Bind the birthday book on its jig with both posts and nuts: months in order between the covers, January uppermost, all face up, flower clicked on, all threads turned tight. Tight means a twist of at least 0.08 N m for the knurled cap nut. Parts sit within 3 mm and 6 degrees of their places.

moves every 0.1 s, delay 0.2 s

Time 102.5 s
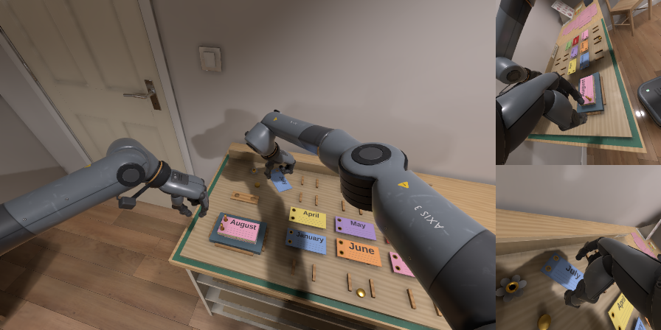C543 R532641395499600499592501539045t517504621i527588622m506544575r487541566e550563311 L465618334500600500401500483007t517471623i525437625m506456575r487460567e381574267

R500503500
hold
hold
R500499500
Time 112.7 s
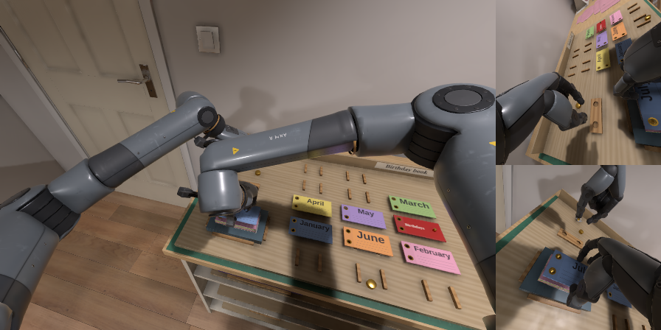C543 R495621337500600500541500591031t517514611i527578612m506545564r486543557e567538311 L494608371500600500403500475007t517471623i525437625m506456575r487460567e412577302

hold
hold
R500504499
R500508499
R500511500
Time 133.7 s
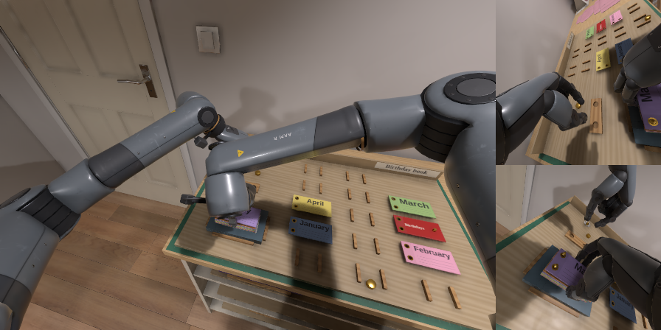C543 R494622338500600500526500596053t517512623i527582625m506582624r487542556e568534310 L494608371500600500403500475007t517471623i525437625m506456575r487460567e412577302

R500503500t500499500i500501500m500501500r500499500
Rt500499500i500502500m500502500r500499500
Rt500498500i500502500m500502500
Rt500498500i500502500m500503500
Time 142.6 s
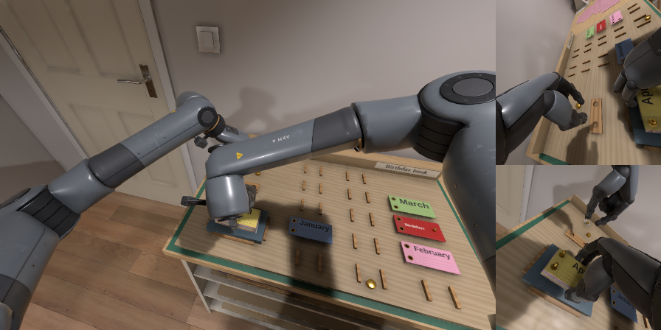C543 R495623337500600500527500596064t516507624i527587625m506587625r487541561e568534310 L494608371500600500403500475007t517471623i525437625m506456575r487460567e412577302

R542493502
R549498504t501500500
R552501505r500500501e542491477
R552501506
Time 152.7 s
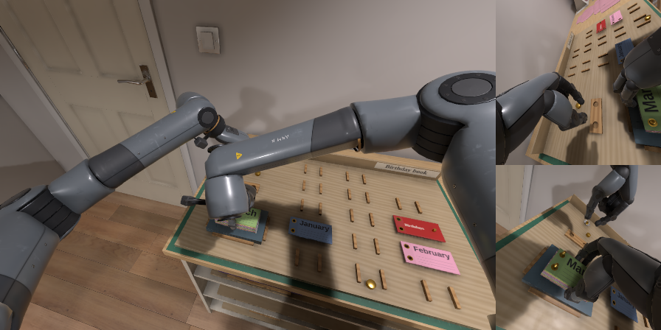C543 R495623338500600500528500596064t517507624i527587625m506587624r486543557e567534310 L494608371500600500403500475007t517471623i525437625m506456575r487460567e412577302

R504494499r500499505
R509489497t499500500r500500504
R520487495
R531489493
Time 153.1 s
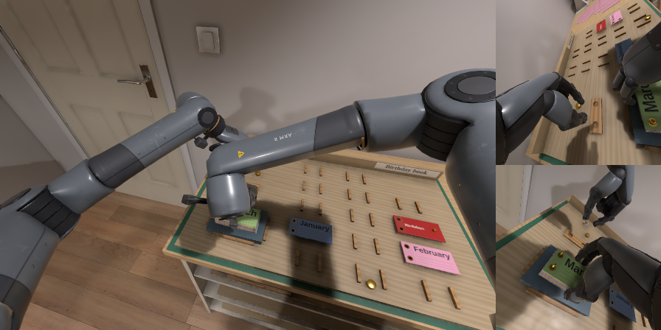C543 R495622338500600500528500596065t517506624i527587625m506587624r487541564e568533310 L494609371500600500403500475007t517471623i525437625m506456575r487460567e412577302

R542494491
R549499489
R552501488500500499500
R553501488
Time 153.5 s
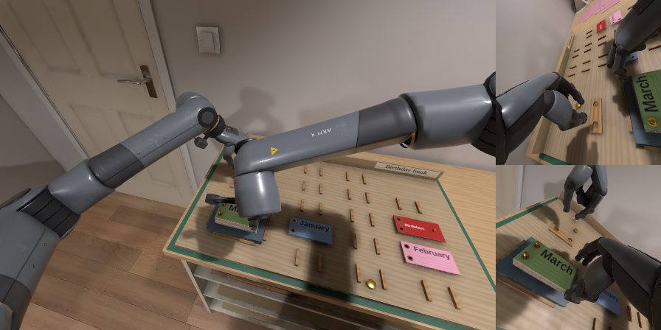C543 R511618334499600500528500596065t517506624i527587625m506587624r487541566e580529305 L494609371500600500403500475007t517471623i525437625m506456575r487460567e412577302

R553501489e544492464
R553501489e543493458
R552500489e543496452
R553500488e540500446
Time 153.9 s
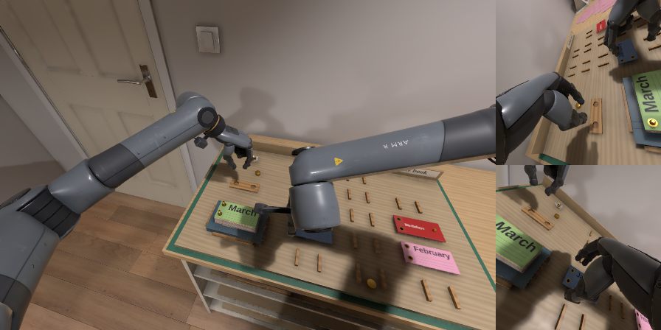C543 R531618329500600500527500596065t516506624i527587625m506587624r487541566e600525292 L494608371500600500403500475007t517471623i525437625m506456575r487460567e412577302

R553501488
R553501489
R553501489500500500500
R553500489
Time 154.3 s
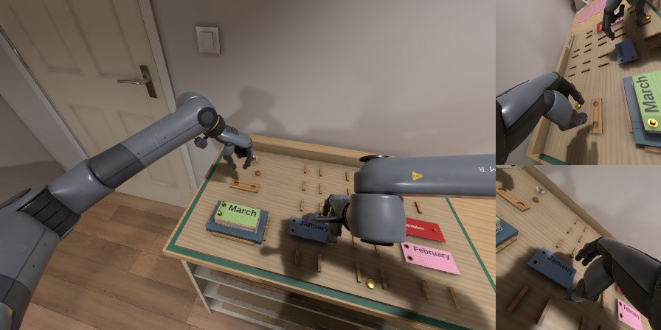C543 R557619324500600500527500596065t516506624i527587625m506587624r487541566e618525268 L494609371500600500403500475007t517471623i525437625m506456575r487460567e412577302

R553500489500500499500
R554501489e500515431
R554501489
R553500489500500500500
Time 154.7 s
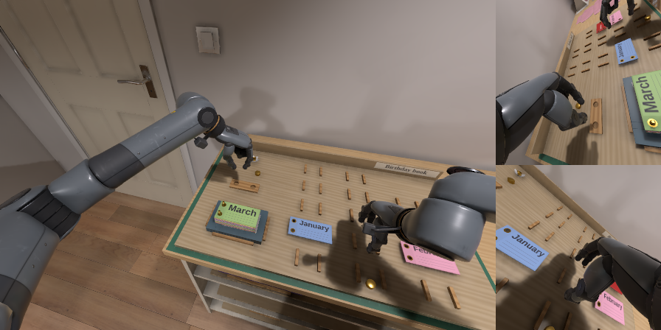C543 R580619319500600500527500596065t516506624i527587625m506587624r487541566e625530237 L494608371500600500403500475007t517471623i525437625m506456575r487460567e411577302

R553500489
R552501489500499500500
R546504491e491491484
R539508492e495487496
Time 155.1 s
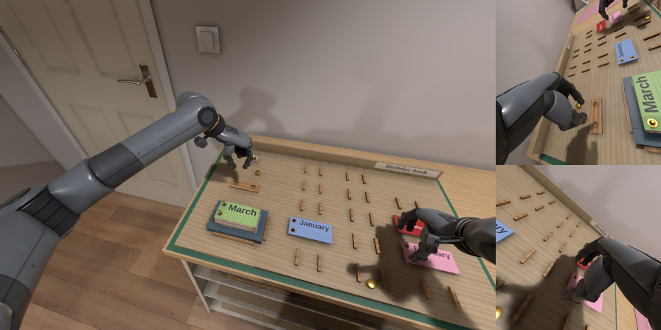C543 R600619314500600500527500596065t516506624i527587625m506587624r487541566e621534214 L494608371500600500403500475007t517471623i525437625m506456575r487460567e412577302

R525512495e499491504
R510513498
R502508500
hold
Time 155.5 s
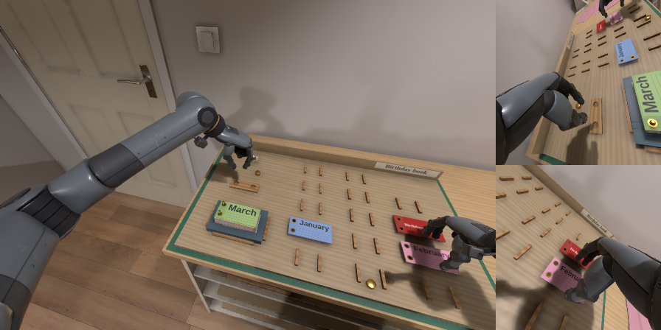C543 R617623310500600500526500597065t516506624i527587625m506587624r487541566e618529211 L494608371500600500403500475007t517471623i525437625m506456575r487460567e412577302

hold
hold
R500508499
R500515498
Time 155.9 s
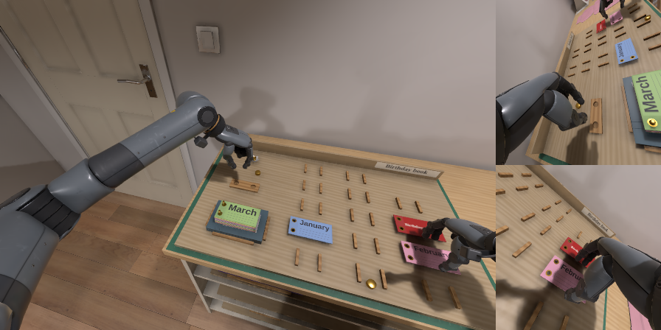C543 R618624310500600500526500597065t516506624i527587625m506587624r487541566e619529212 L494608371500600500403500475007t517471623i525437625m506456575r487460567e412577302

R499517499500501500500
R500515500
R500508500
hold
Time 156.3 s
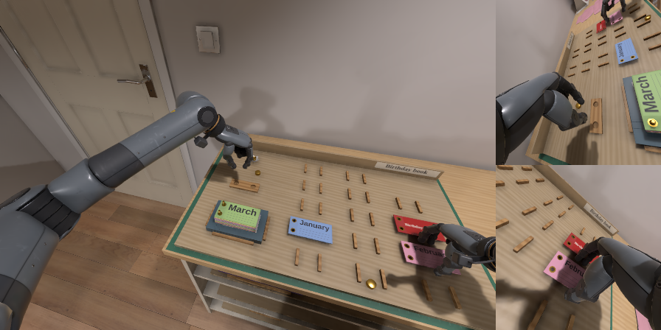C543 R617630310500600500527500596065t516506624i527587625m506587624r487541566e620530215 L494608371500600500403500475007t517471623i525437625m506456575r487460567e412577302

hold
R500500500t500503500i500497500m500497500
Rt500508500i499491500m500492500
Rt500512500i499488500m500488500
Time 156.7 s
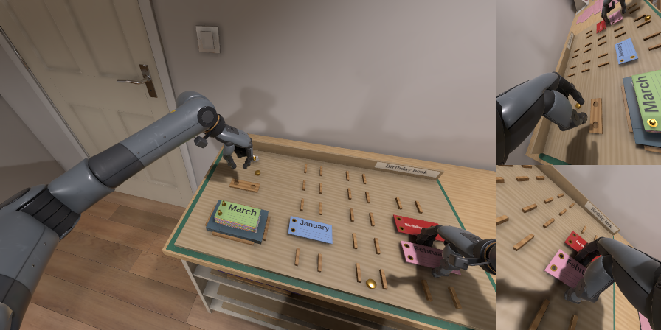C543 R617632310500600500527500596065t516506624i527587625m506587624r487541566e621530216 L494608371500600500403500475007t517471623i525437625m506456575r487460567e412577302

Rt500504500i500498500m500498500
Rt501508500i500499500m500499500r500500498
Rt501512499i500498500m500498499r500500497
Rt501511499
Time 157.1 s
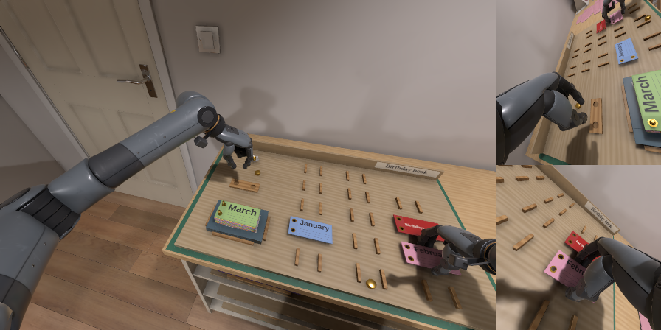C543 R617632310500600500527500596055t516510624i527581625m506582625r487541566e621530217 L494608371500600500403500475007t517471623i525437625m506456575r487460567e412577302

Rt501511499i500493500m500494499r500500497
R500499500t501510499m500493499r500500497
R500493499
R499485499r500500497
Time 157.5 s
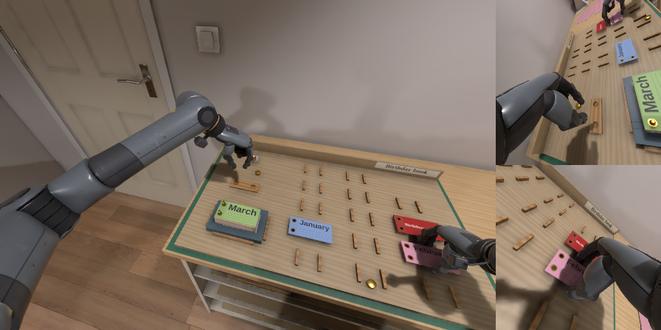C543 R617632310500600500527500596054t517512624i527582625m506583625r487541563e621530217 L494608371500600500403500475007t517471623i525437625m506456575r487460567e412577302

R499476500e493499483
R498469500e491500480
R491470502m500495499r500501498
R481476503
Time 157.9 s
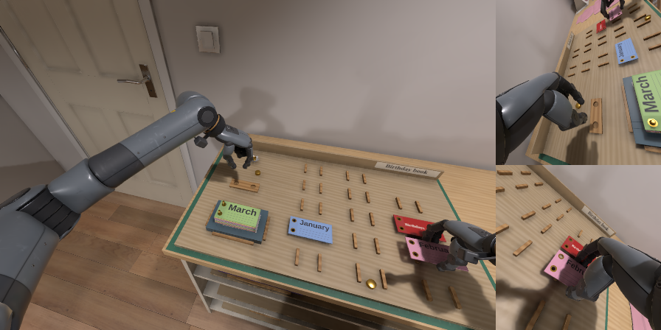C543 R617624310500600500527500596054t517512623i527581625m506582625r487541559e619529212 L494608371500600500403500475007t517471623i525437625m506456575r487460567e412577302

R467486507
R456495510r500501498
R450499512e513504526
R448500512e515505533
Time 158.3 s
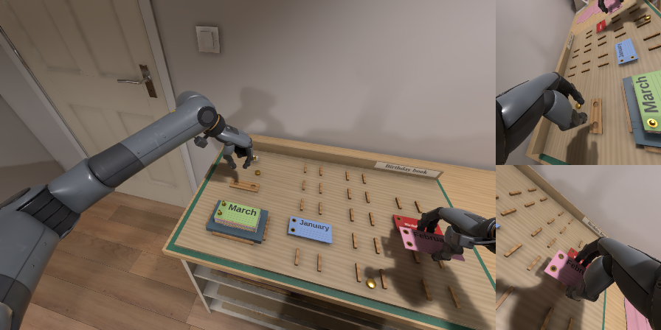C543 R609615311500600500527500596054t517512623i527581625m506582625r487542558e617529209 L494608371500600500403500475007t517471623i525437625m506456575r487460567e412577302

R447499511e513502544
R447499510e510499552
R447499511
R447499511
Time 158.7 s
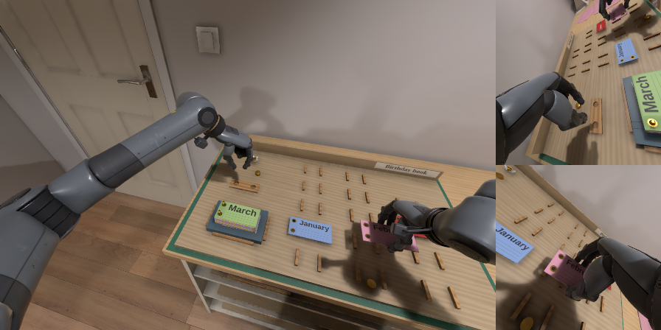C543 R587615317500600500527500596054t517512623i527581625m506582625r486542556e623530223 L494608371500600500403500475007t517471623i525437625m506456575r487460567e412577302

R447499512
R447499512e484495574
R447499511
R447499511
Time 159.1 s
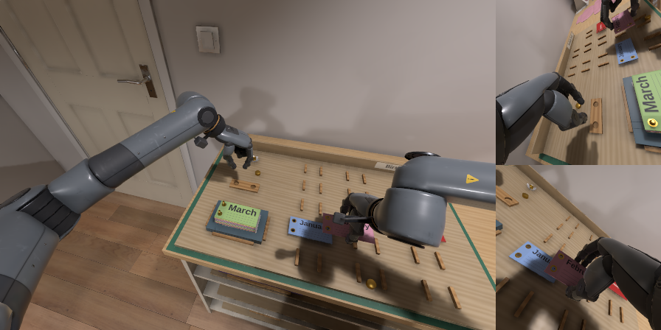C543 R563615322500600500527500596053t517512623i527581625m506582625r486542556e624529251 L494608371500600500403500475007t517471623i525437625m506456575r487460567e412577302

R446499511
R446499511
R447499511
R447499510
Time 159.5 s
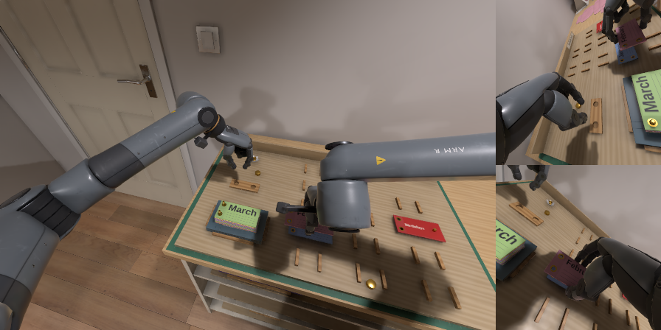C543 R537614328500600500527500596053t517512623i527581625m506582625r486542556e612528281 L494608371500600500403500475007t517471623i525437625m506456575r487460567e412577302

R447499511
R447499511
R449499511500500501500e451506525
R453500511
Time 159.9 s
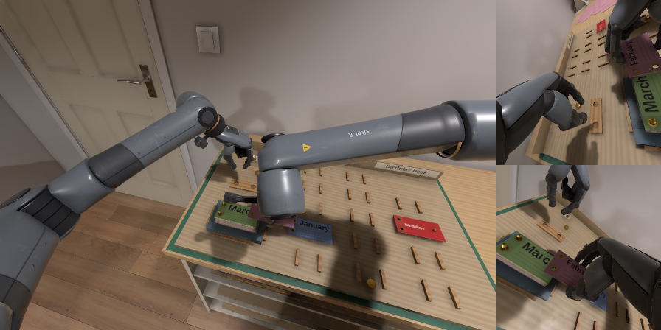C543 R514614333501600500527500596053t517512623i527581625m506582625r486542556e592531300 L494608371500600500403500475007t517471623i525437625m506456575r487460567e412577302

R464502509
R477505505
R490507502
R498508501
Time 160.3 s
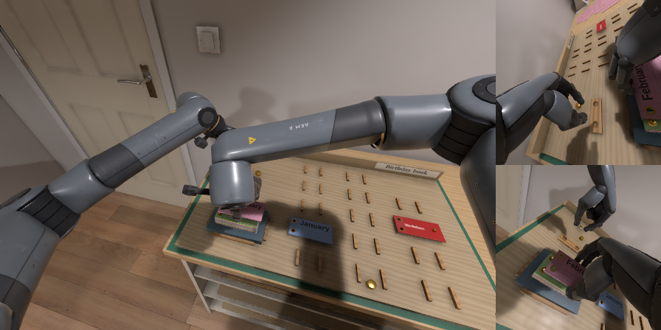C543 R496615337500600500527500596053t517512623i527581625m506582625r486542556e574534309 L494608371500600500403500475007t517471623i525437625m506456575r487460567e412577302

R500505500
R500502500
hold
hold
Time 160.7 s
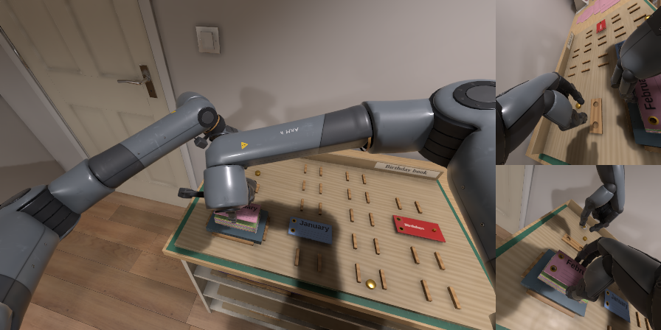C543 R494617338500600500527500596053t517512623i527581625m506582625r486542556e571536310 L494608371500600500403500475007t517471623i525437625m506456575r487460567e412577302

hold
R500502499
R500505499
R500507500
R500507500
R500507500
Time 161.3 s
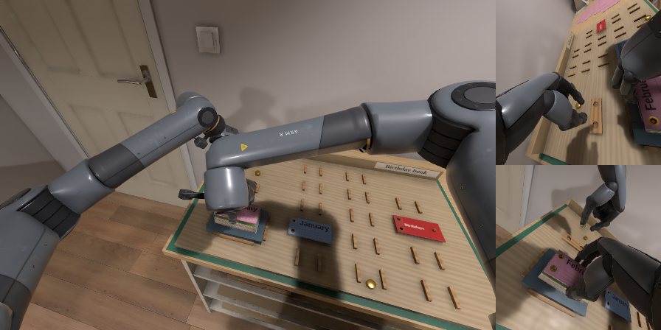C543 R494618338500600500527500596053t517512623i527581625m506582625r486542556e571537310 L494608371500600500403500475007t517471623i525437625m506456575r487460567e412577302

R500505500
hold
hold
hold
